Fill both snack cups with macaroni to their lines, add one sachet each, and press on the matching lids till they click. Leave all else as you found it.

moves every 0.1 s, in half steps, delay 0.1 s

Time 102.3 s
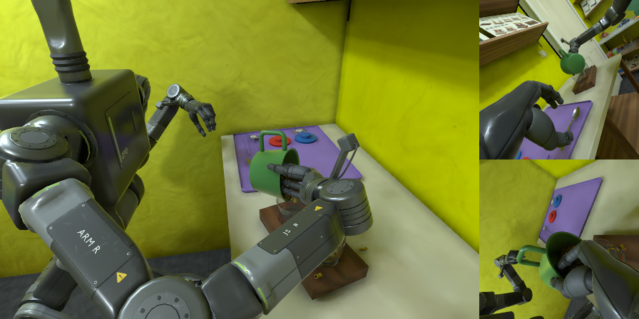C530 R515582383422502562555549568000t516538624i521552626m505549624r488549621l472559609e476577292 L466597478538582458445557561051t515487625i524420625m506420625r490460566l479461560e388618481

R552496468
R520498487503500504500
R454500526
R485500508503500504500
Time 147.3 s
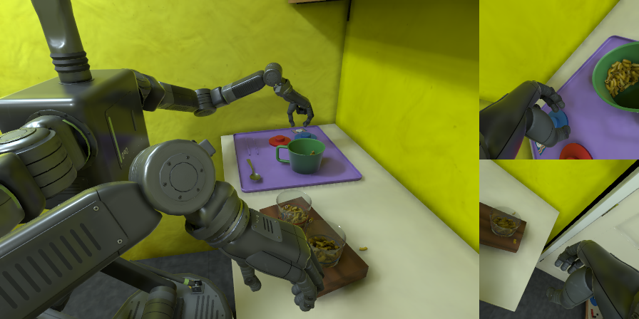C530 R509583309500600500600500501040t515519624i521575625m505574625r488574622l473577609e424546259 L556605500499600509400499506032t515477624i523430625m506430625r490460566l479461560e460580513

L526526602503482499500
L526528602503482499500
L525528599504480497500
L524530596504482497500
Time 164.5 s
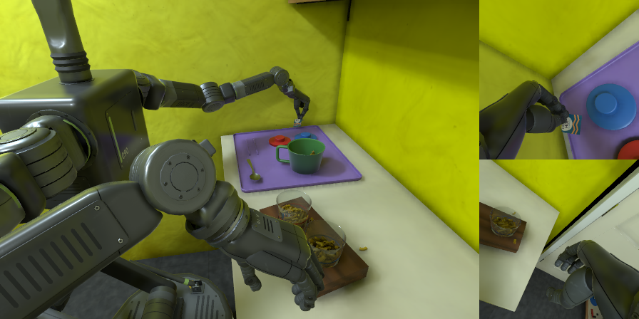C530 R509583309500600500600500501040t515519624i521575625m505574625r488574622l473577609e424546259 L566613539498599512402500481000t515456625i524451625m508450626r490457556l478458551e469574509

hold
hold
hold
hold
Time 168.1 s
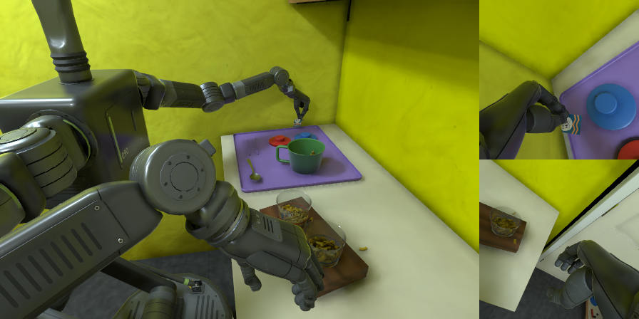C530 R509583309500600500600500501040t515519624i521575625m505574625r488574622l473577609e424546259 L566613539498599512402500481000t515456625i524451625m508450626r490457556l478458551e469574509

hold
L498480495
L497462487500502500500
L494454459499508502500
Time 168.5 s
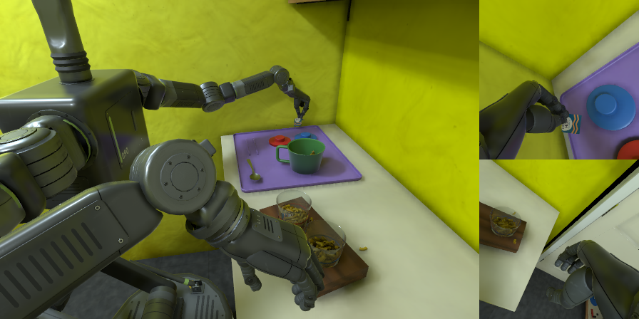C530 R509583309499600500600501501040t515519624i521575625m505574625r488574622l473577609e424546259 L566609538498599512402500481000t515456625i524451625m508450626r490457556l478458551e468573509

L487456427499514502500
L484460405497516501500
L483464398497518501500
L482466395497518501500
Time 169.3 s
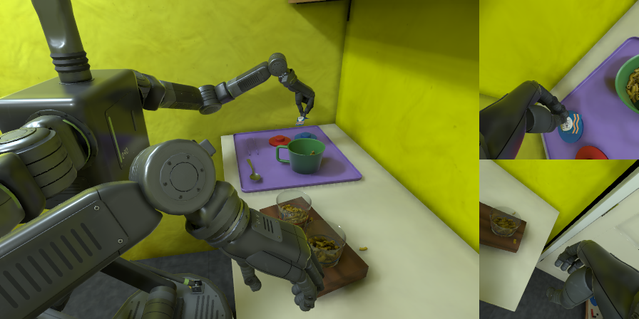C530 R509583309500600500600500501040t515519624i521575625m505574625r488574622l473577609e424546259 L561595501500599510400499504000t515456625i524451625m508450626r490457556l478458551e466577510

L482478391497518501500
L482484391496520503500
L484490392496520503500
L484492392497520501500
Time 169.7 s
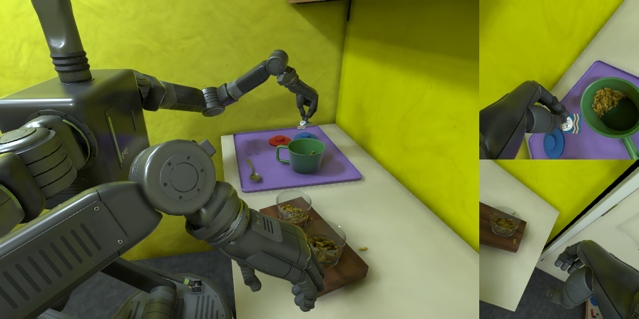C530 R509583309500600500600500501040t515519624i521575625m505574625r488574622l473577609e424546259 L557591477500600508402498518000t515456625i524451625m508450626r490457556l478458551e470578506

L482492391497520501500
L482494391497518501500
L484494392497518501500
L483496394497520501500
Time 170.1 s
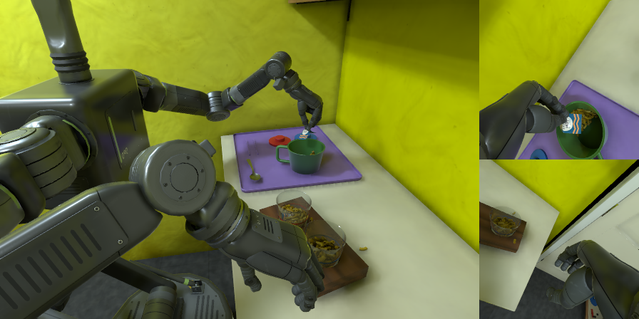C530 R509583309500600500600500501040t515519624i521575625m505574625r488574622l473577609e424546259 L554590454501600507405498531000t515456625i524451625m508450626r490457556l478458551e475581498

L482494393497520501500
L482494393497520501500
L483494394497518501500
L482496391497518501500
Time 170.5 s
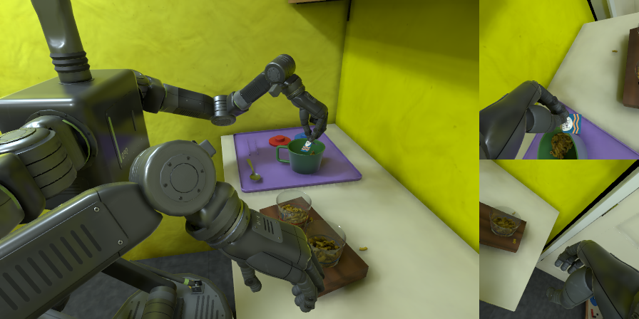C530 R509583309500600500600500501040t515519624i521575625m505574625r488574622l473577609e424546259 L551589431501600506411498545000t515456625i524451625m508450626r490457556l478458551e482582487

L482494391497520501500
L482494395497520501500
L482496395497518501500
L483496394497518501500
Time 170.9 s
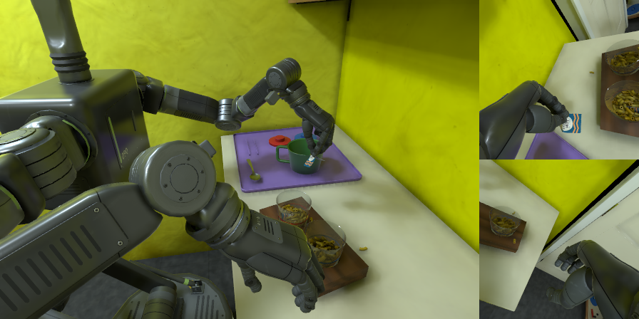C530 R509583309499600500600501501040t515519624i521575625m505574625r488574622l473577609e424546259 L548588404500600504419498558000t515456625i524451625m508450626r490457556l478458551e489581470

L483496394496520500500
L482496393496520500500e516484432
L481498395497518501500
L482498393497518501500
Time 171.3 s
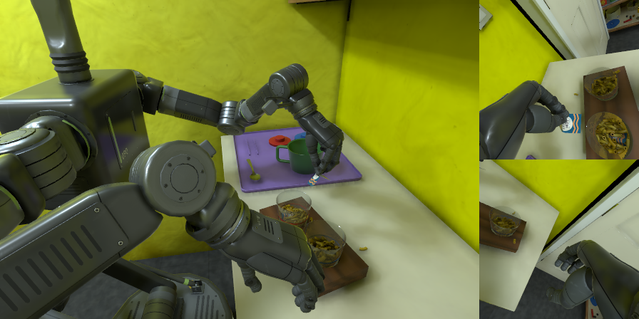C530 R509583309500600500600500501040t515519624i521575625m505574625r488574622l473577609e425546259 L545588384500600502427498568000t515456625i524451625m508450626r490457556l478458551e492579459

L483498394496520500500e509472431
L483502398496518498500e513456446
L484508410498516499500e514448458
L489522441497510501500e509464478
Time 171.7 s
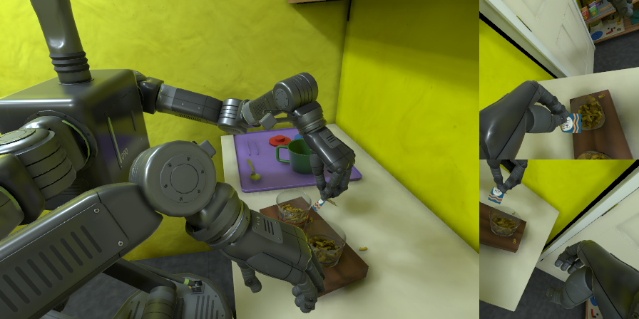C530 R509583309500600500600500501040t515519624i521575625m505574625r488574622l473577609e425546259 L542589361500600501437499577000t515456625i524451625m508450626r490457556l478458551e494573445

L494530477497504501500e504486497
L497522496e501498503
L500506504498500499500e501500503
hold
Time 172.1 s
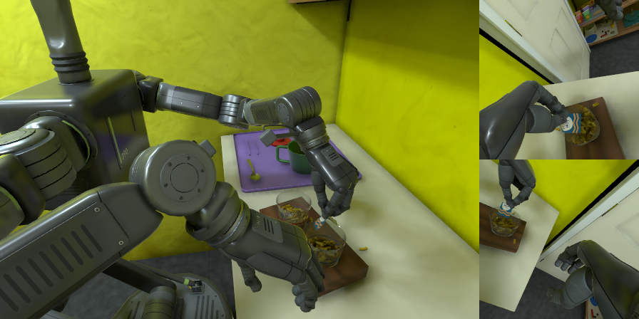C530 R509583309500600500600500501040t515519624i521575625m505574625r488574622l473577609e425546259 L541594355499600501439499579000t515456625i524451625m508450626r490457556l478458551e495568443

hold
L497498501
hold
L496498503
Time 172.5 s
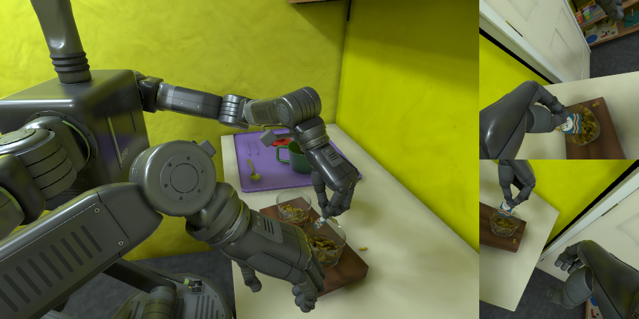C530 R509583309500600500600500501040t515519624i521575625m505574625r488574622l473577609e425546259 L542594356500600500439499579000t515456625i524451625m508450626r490457556l478458551e495568443

hold
L497498505
hold
hold
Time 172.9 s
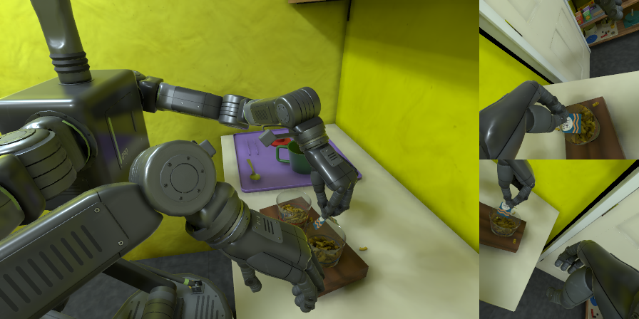C530 R509583309500600500600500501040t515519624i521575625m505574625r488574622l473577609e425546259 L541594356500600500439499579000t515456625i524451625m508450626r490457556l478458551e495568443

hold
hold
hold
hold
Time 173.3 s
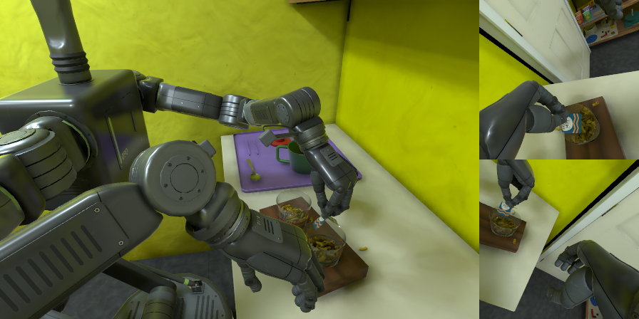C530 R509583309500600500600500501040t515519624i521575625m505574625r488574622l473577609e425546259 L541594356499600500439499579000t515456625i524451625m508450626r490457556l478458551e495568444

hold
hold
hold
hold
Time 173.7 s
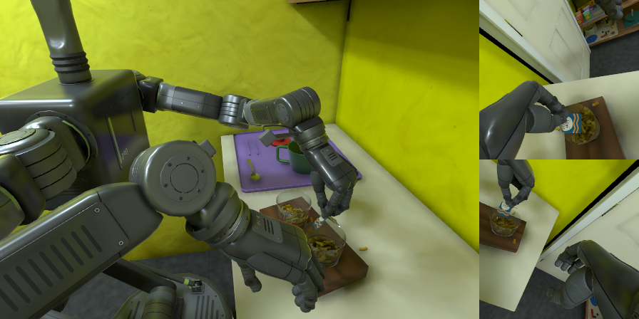C530 R509583309500600500600500501040t515519624i521575625m505574625r488574622l473577609e425546259 L541594356499600500439499579000t515456625i524451625m508450626r490457556l478458551e495568444

hold
hold
hold
hold
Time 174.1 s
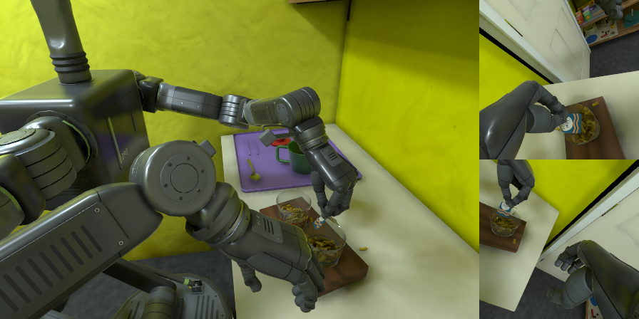C530 R509583309500600500600500501040t515519624i521575625m505574625r488574622l473577609e425546259 L541594356499600500439499579000t515456625i524451625m508450626r490457556l478458551e495568444

hold
hold
hold
hold
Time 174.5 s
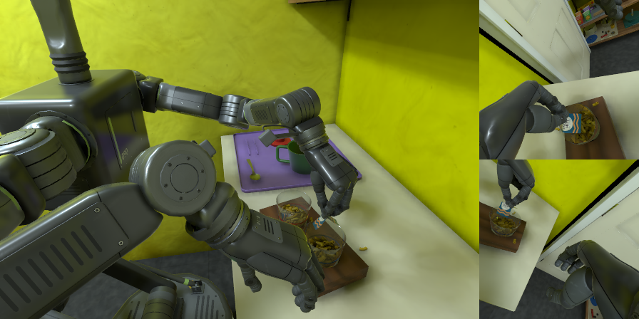C530 R509583309500600500600500501040t515519624i521575625m505574625r488574622l473577609e425546259 L541594356499600500439499579000t515456625i524451625m508450626r490457556l478458551e495568444

hold
hold
hold
hold
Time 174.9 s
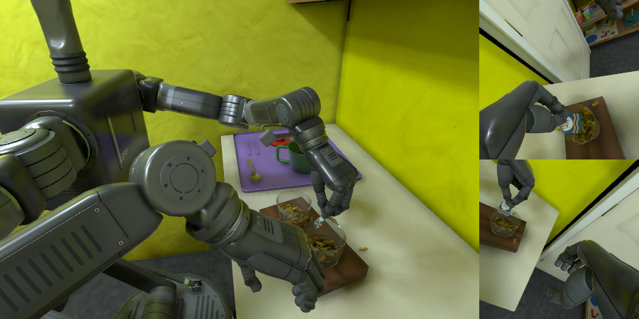C530 R509583309500600500600500501040t515519624i521575625m505574625r488574622l473577609e425546259 L541594356499600500439499579000t515456625i524451625m508450626r490457556l478458551e495568444

hold
hold
hold
hold
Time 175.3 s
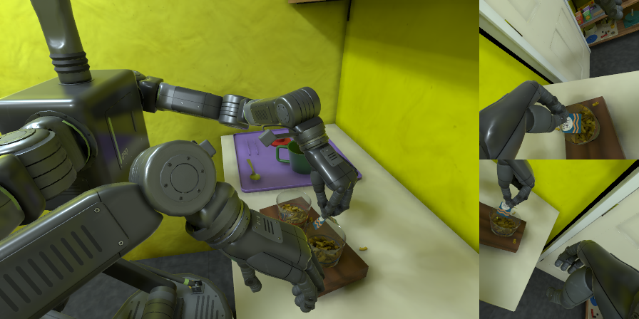C530 R509583309500600500600500501040t515519624i521575625m505574625r488574622l473577609e425546259 L541594356499600500439499579000t515456625i524451625m508450626r490457556l478458551e495568444

hold
hold
hold
hold
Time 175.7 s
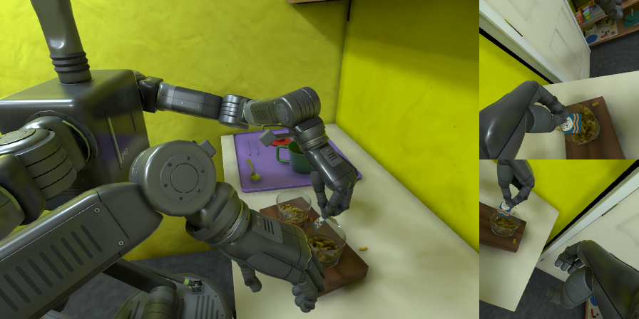C530 R509583309500600500600500501040t515519624i521575625m505574625r488574622l473577609e425546259 L541594356499600500439499579000t515456625i524451625m508450626r490457556l478458551e495568444

hold
hold
hold
hold
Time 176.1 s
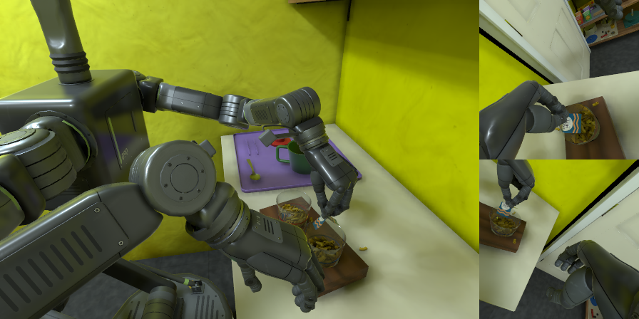C530 R509583309500600500600500501040t515519624i521575625m505574625r488574622l473577609e425546259 L541594356499600500439499579000t515456625i524451625m508450626r490457556l478458551e495568444

hold
hold
hold
hold
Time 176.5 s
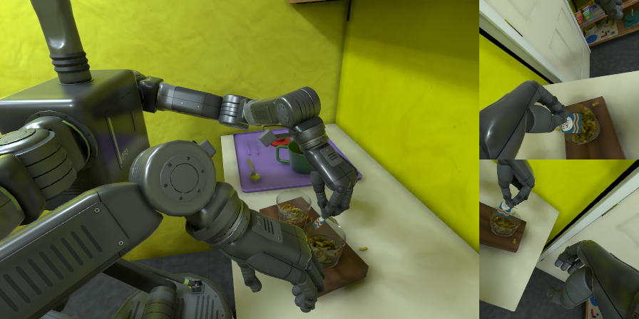C530 R509583309500600500600500501040t515519624i521575625m505574625r488574622l473577609e425546259 L541594356499600500439499579000t515456625i524451625m508450626r490457556l478458551e495568444

hold
hold
hold
hold
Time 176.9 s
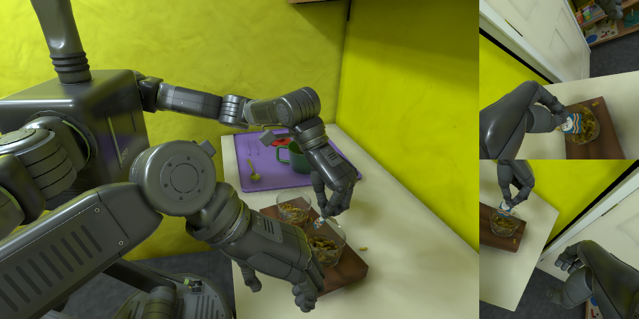C530 R509583309500600500600500501040t515519624i521575625m505574625r488574622l473577609e425546259 L541594356499600500439499579000t515456625i524451625m508450626r490457556l478458551e495568444

hold
L497512501e501496503
L497528501e502496510
L498540504e500506509
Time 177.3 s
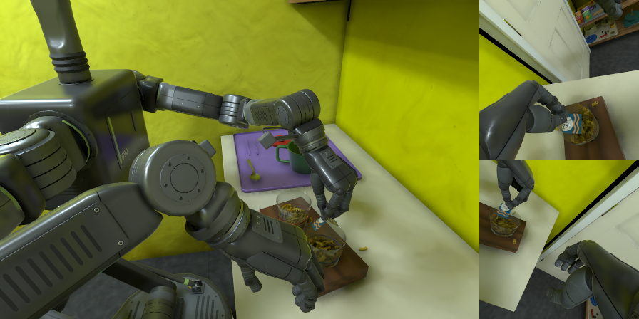C530 R509583309500600500600500501040t515519624i521575625m505574625r488574622l473577609e425546259 L541596356499600500439499579000t515456625i524451625m508450626r490457556l478458551e495568444

L497546505
L498548504
L498548504
L498542504
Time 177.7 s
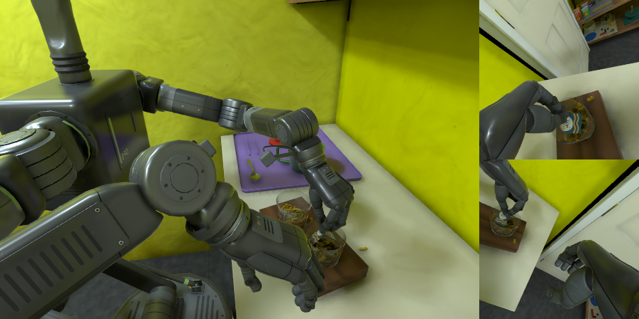C530 R509583309500600500600500501040t515519624i521575625m505574625r488574622l473577609e425546259 L541606356499600500439499579000t515456625i524451625m508450626r490457556l478458551e495571446

L496534503t501482493
L498518504t501490496i498503499m498505496r500501502l500501501
L498506504t500504499i500493500m498494498r500502506l501502505
Lt500512499i501487500m499487499r500503507l500501506
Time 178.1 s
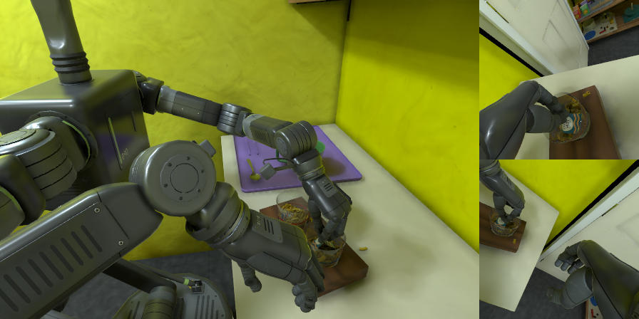C530 R509583309500600500600500501040t515519624i521575625m505574625r488574622l473577609e425546259 L541613356499600500439499579000t515456624i524449626m507449626r490458558l478459552e493575446

Lt500515500i501487500m500487500r500501507l501502507
Li500489500m500490501
Li499495500r500499503
Lr500500502l500500501
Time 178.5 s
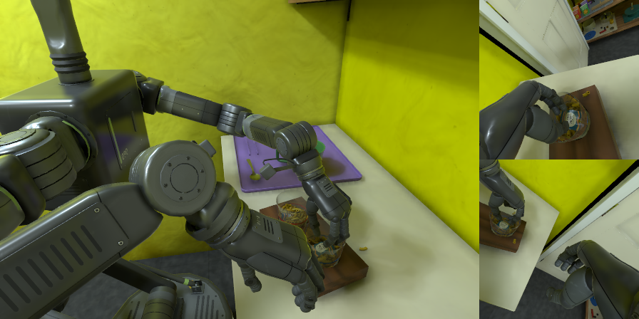C530 R509583309500600500600500501040t515519624i521575625m505574625r488574622l473577609e425546259 L541613356499600500439499579018t515470624i524436626m507436626r490460564l479461559e493575446

Lt500501500
hold
hold
hold
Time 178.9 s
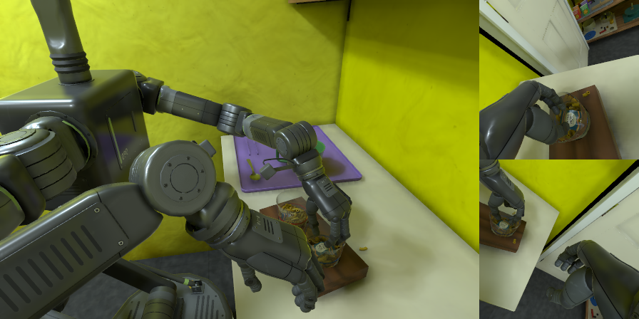C530 R509583309500600500600500501040t515519624i521575625m505574625r488574622l473577609e425546259 L541613356499600500439499579020t515471624i524435625m507435626r490460566l479461559e493575446

hold
hold
hold
hold
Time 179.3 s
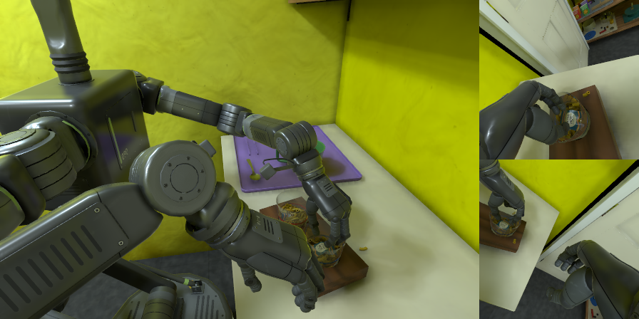C530 R509583309500600500600500501040t515519624i521575625m505574625r488574622l473577609e425546259 L541613356500600500439499579020t515471624i524435625m507435626r490460566l479461559e493575446

hold
hold
hold
hold
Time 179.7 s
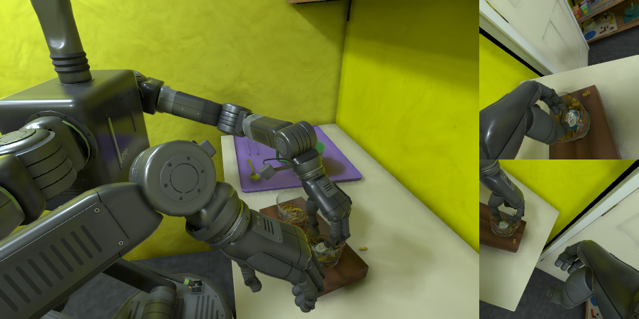C530 R509583309500600500600500501040t515519624i521575625m505574625r488574622l473577609e425546259 L541613356499600500439499579020t515471624i524435625m507435626r490460566l479461559e493575446

hold
hold
hold
hold
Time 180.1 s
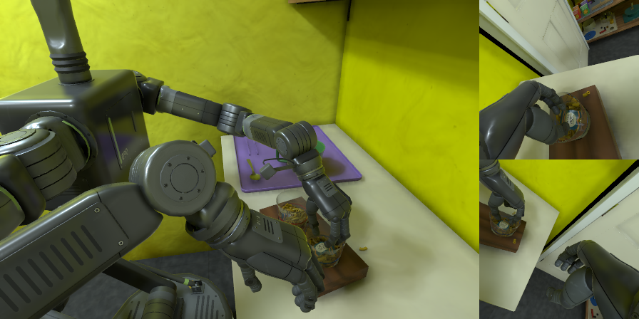C530 R509583309500600500600500501040t515519624i521575625m505574625r488574622l473577609e425546259 L541613356499600500439499579020t515471624i524435625m507435626r490460566l479461559e493575446

hold
L497480501
L498460504t500503500i500497500m500497500
L498438508500498500500t500509500i500492500m500492500
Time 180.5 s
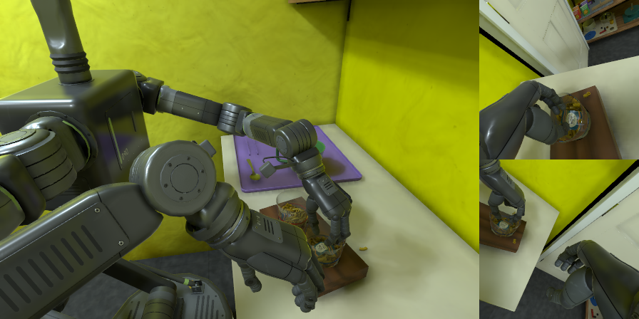C530 R509583309499600500600501501040t515519624i521575625m505574625r488574622l473577609e425546259 L541610356500600500439500579021t515471624i524435625m507435626r490460566l479461559e494575446

L498432521500494500500t500514500i500487500m500487500
L498444555500482500500t500517500i500483500m500483500
L499468589500470500500
L499486606500464500500e496502585
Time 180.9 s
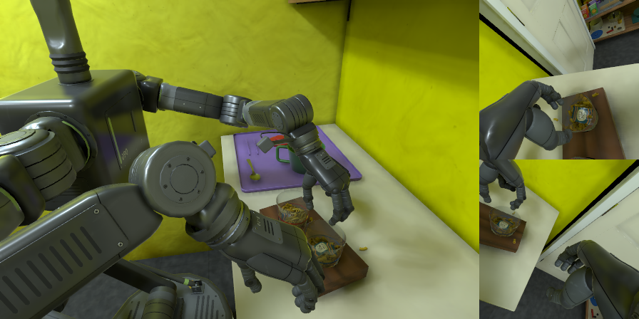C530 R509583309500600500600500501040t515519624i521575625m505574625r488574622l473577609e425546259 L541599364500600500432500573051t515486624i524420626m507420626r490460566l479461559e495570451

L499494611500464500500
L500498609502464501500
L499500606502462501500
L498500608502462501500
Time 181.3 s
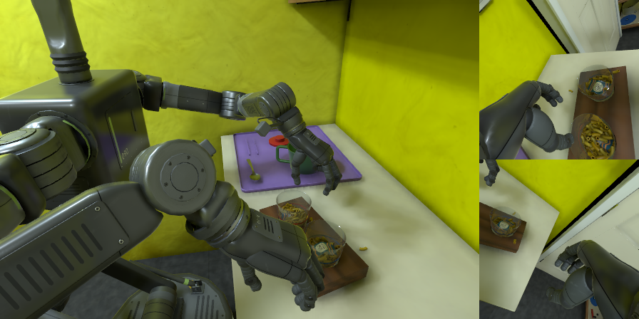C530 R509583309500600500600500501040t515519624i521575625m505574625r488574622l473577609e425546259 L541598387500600500415500553060t515491624i524416625m507416626r490460566l479461559e493571469

L499500611500462500500
L499502611499464502500
L499502611501462503500e470494570
L499502611502462501500e468492565
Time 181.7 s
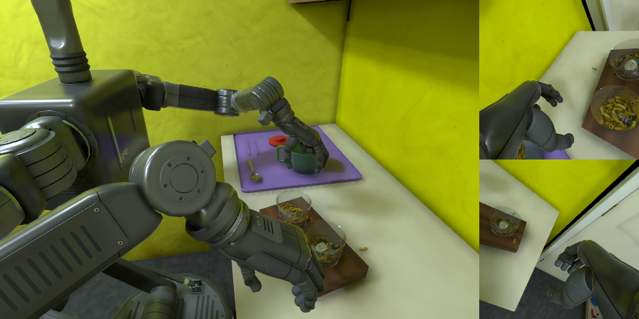C530 R509583309500600500600500501040t515519624i521575625m505574625r488574622l473577609e425546259 L540598410500600499404500528060t515491624i524416625m507415626r490460566l479461559e487574485

L500500609502464501500
L498504608502464501500
L498502608500462500500
L498504608500462500500
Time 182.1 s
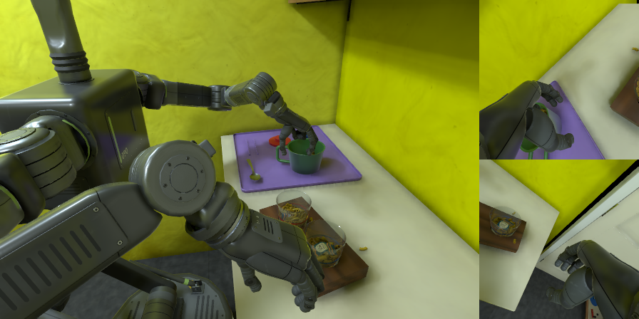C530 R509583309500600500600500501040t515519624i521575625m505574625r488574622l473577609e424546259 L540599433500600500400500500060t515491624i524416625m507415626r490460566l479461559e479573498

L500502609500464500500
L500502609502464501500e460486549
L501502612502462501500
L501504612500462500500
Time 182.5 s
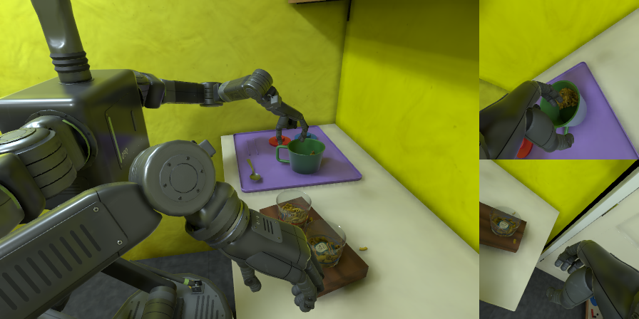C530 R509583309500600500600500501040t515519624i521575625m505574625r488574622l473577609e424546259 L540599456500600500404500473060t515491624i524416625m507415626r490460566l479461559e470572509

L500504609500462500500
L498508608500462500500
L501512607500464500500
L500522605502464501500e465490525
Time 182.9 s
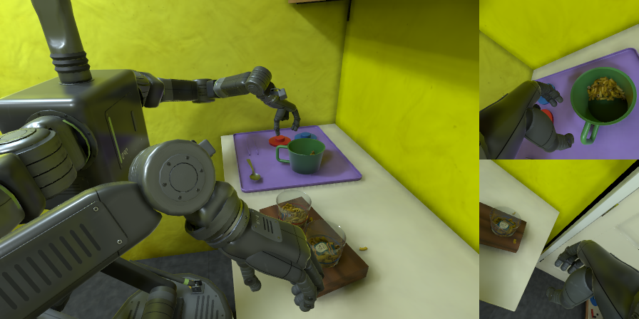C530 R509583309500600500600500501040t515519624i521575625m505574625r488574622l473577609e424546259 L539601479500600499415499447060t515491624i524416625m507415626r490460566l479461559e461570517

L501530603502464501500e469490523
L500540600500466500500
L499544598500466500500
L500544596501468498500
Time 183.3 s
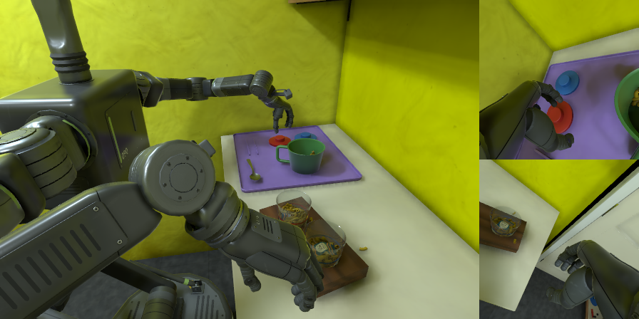C530 R509583309500600500600500501040t515519624i521575625m505574625r488574622l473577609e424546259 L539608501499600499431499428060t515491624i524416625m507415626r490460566l479461559e454568522

L500544587501470498500
L499538562502478501500
L499530538502486501500
L501516516
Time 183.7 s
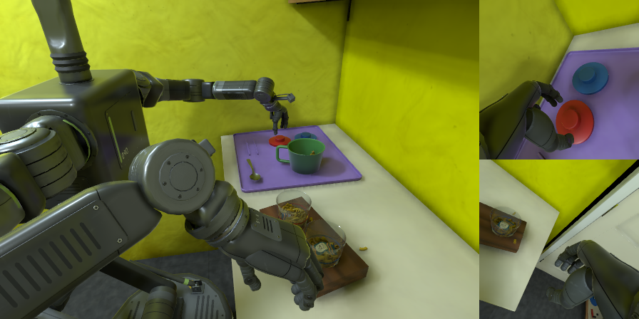C530 R509583309500600500600500501040t515519624i521575625m505574625r488574622l473577609e424546259 L539617516499600499446499416060t515491624i524416625m507415626r490460566l479461559e451570523

L500504504
hold
hold
hold
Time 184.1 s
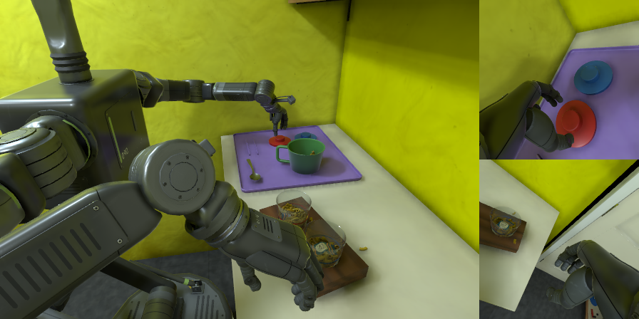C530 R509583309500600500600500501040t515519624i521575625m505574625r488574622l473577609e424546259 L539619518500600500447500415060t515491624i524416625m507415626r490460566l479461559e451571523

hold
L501498498
hold
hold
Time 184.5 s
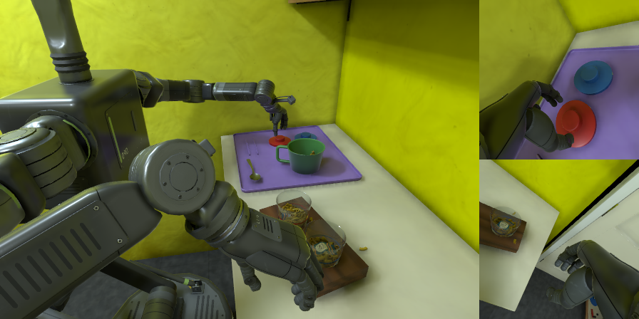C530 R509583309500600500600500501040t515519624i521575625m505574625r488574622l473577609e424546259 L539619517500600500447500415060t515491624i524416625m507415626r490460566l479461559e451571522

hold
hold
hold
hold
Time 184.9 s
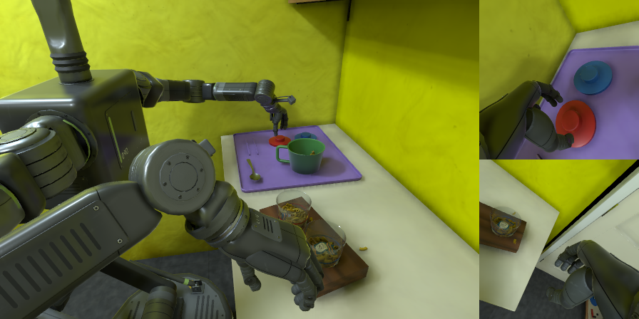C530 R509583309500600500600500501040t515519624i521575625m505574625r488574622l473577609e424546259 L539619518500600500447500415060t515491624i524416625m507415626r490460566l479461559e451571522

hold
hold
L500498500
L500500500
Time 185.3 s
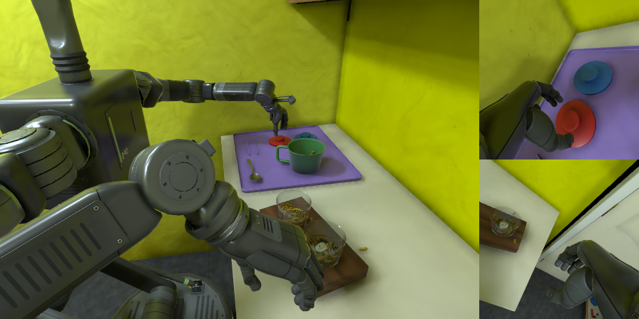C530 R509583309500600500600500501040t515519624i521575625m505574625r488574622l473577609e424546259 L539619517500600500447500415060t515491624i524416625m507415626r490460566l479461559e451571522

L500506500
L500516500
L499526502
L499532502
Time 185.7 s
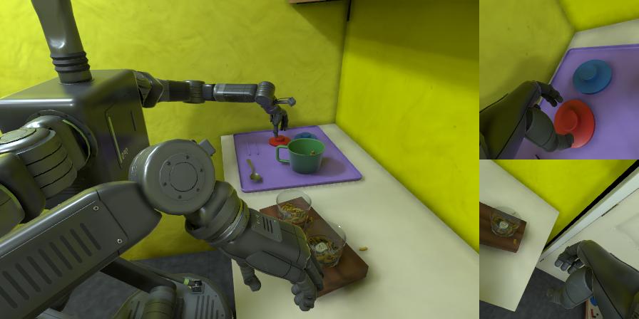C530 R509583309500600500600500501040t515519624i521575625m505574625r488574622l473577609e424546259 L539621518500600500447500415060t515491624i524416625m507415626r490460566l479461559e451571522

L500530500
L500524500
L500514500
hold
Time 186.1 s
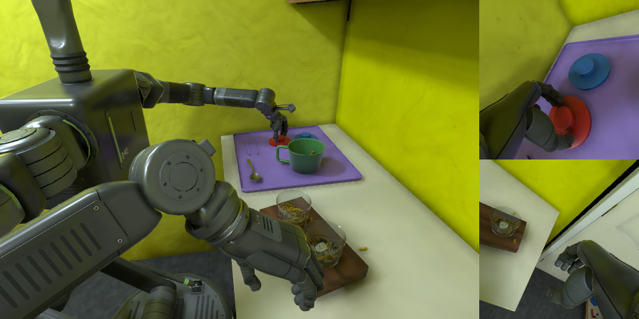C530 R509583309500600500600500501040t515519624i521575625m505574625r488574622l473577609e424546259 L539627518499600500447500415060t515491624i524416625m507415626r490460566l479461559e451573522

hold
Lt500497500i500502500m500503500
Lt500494500i500505500m500505500
Lm500505500
